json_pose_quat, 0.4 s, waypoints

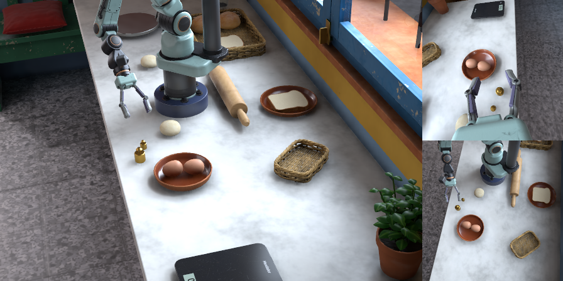R 316 71 168, 41 64 -65, 87 -49 6, 52. Camera 1598 1101 1137, -71 -44 -55, -51 86 -4
{"arm": {"position": [0.316, 0.071, 0.168], "rotation": [0.185, -0.779, -0.469, -0.373], "gripper": 0.052}}

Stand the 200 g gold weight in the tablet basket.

{"arm": {"position": [0.300, 0.037, 0.077], "rotation": [0.174, -0.819, -0.436, -0.331]}}
